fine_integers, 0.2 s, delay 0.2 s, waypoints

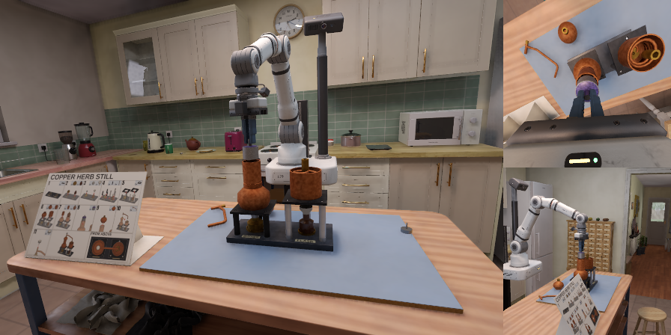R 610 -45 327, 1 -1 -100, 32 95 0, 10. Base. Camera 1360 196 402, -93 -30 -20, -29 95 -7
60973,-4509,32682,5153,30912,-73,1040,0,0,0

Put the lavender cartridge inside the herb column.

60866,-4561,32001,5103,30604,-25,839,33,0,0
